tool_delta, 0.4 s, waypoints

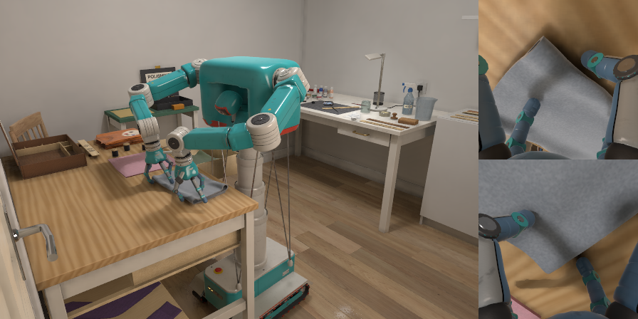R -326 562 1308, 10 99 8, -76 13 -63, 62, tips 0 -38 123, 96 0 108, 0 38 124, -96 0 109. L -183 560 1148, 10 99 10, -77 14 -62, 62, tips 0 37 123, 94 0 110, 0 -38 123, -94 0 110. Base. Camera 1383, -1 35 94, 100 2 0

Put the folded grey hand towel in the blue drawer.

R500503500499500500494t500505501i499500500m500495500r500500500 L500503501499500500494t500495500i503500497m500504500r498500498
